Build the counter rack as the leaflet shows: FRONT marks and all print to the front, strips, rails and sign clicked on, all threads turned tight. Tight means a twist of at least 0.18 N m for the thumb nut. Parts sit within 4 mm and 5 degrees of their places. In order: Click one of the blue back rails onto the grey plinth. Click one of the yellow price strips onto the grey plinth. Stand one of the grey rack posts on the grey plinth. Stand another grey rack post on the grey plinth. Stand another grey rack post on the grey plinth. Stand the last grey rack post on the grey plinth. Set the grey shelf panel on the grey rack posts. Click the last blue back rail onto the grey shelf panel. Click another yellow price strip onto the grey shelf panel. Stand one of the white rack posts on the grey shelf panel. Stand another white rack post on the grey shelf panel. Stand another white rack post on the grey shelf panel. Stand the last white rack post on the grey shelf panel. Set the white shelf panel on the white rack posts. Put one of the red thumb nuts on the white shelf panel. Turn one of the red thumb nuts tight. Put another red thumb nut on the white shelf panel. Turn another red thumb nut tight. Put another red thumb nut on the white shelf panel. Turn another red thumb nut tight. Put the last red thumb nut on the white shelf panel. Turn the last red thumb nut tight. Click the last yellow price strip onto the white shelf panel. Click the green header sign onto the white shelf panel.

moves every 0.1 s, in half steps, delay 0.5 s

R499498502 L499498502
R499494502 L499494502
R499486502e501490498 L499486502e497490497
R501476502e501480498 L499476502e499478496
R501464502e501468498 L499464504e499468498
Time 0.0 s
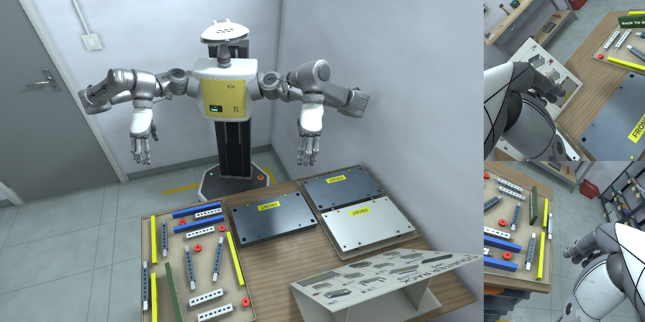C545 R411649423500600500489500401104t509490633i525612635m507613635r489613631e341633482 L542638408500600500511500599104t509510633i525388635m506387635r489387631e605638475

R499456504e501462498 L499456504e496462495
R499446502e501454498 L501446502e494454493
R499442502e503450497 L499440502e494450493
R499452502e501456498 L499450502e496456495
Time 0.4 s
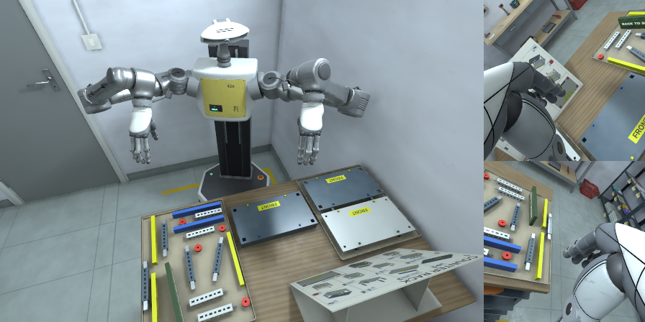C545 R411648423500600500489500401104t509490633i525612635m507613635r489613631e341632482 L542636408500600500511500599104t509510633i525388635m506387635r489387631e605637475

R499454502e501458498 L499454502e497458497
R501454502e501458498 L501454502e497458497
R501456504e501460498 L501456504e497462497
R499462504e499464498 L499460504e497464497
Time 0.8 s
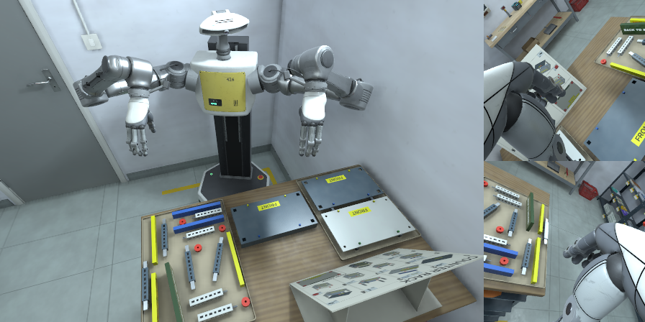C545 R411638423500600500489500401104t509490633i525612635m507613635r489613631e341623482 L542626408500600500511500599104t509510633i525388635m506387635r489387631e605628475

R499460502e499462498 L499458502e497462497
R499456502e501460498 L499454502e496458495
R499454502e501458498 L499454502e497458497
R499456502e501460498 L499456504e497460497
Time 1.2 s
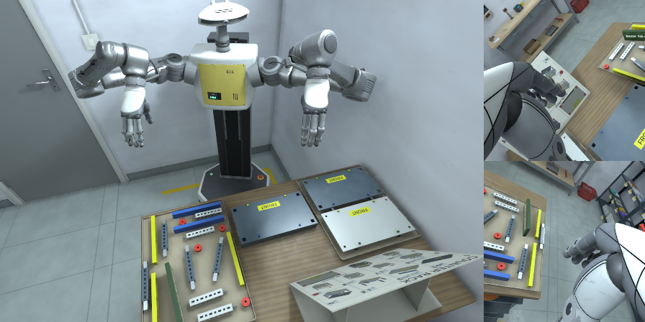C545 R411628423500600500489500401104t509490633i525612635m507613635r489613631e341613482 L542616408500600500511500599104t509510633i525388635m506387635r489387631e605618475

R499458502e501460498 L499458504e497462497
R499456502e501460498 L499456502e496460495
R499454502e501458498 L499454502e496458495
R499454504e501458498 L499452502e496456495
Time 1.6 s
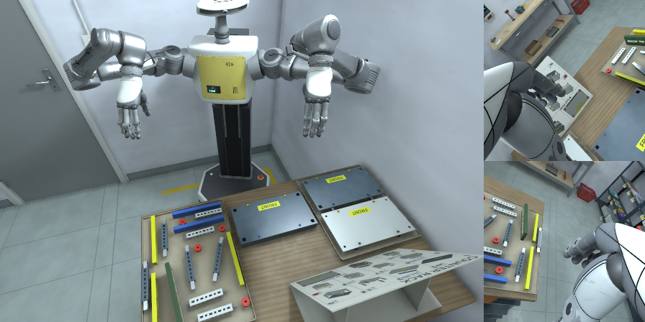C545 R411619423500600500489500401104t509490633i525612635m507613635r489613631e341605482 L542607408500600500511500599104t509510633i525388635m506387635r489387631e605610475

R499456504e501458498 L499454502e497458497
R499460502e499462498 L499460504e499462498
R499470502e499468498 L499472504e500470500
R501482502e499482498 L499482502e500480500
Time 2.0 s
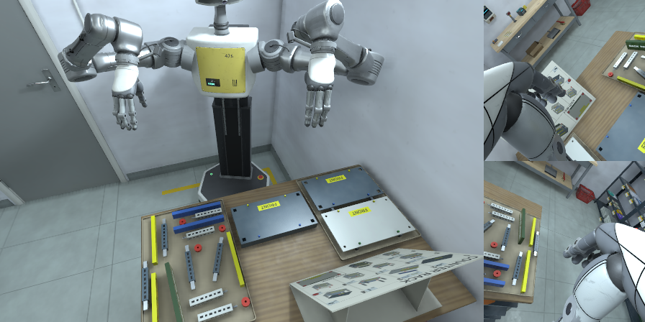C545 R411610423500600500489500401104t509490633i525612635m507613635r489613631e341596482 L542599408500600500511500599104t509510633i525388635m506387635r489387631e605601475

Le496496495
hold
hold
hold
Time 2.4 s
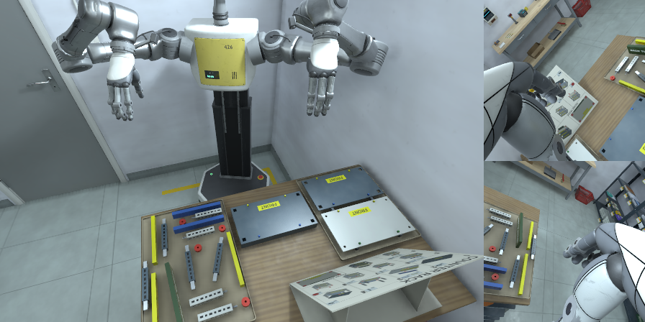C545 R411602423500600500489500401104t509490633i525612635m507613635r489613631e341587482 L542590408500600500511500599104t509510633i525388635m506387635r489387631e605592475

hold
L487508498502504499500
L471522488508510498500
L454538478512516498500
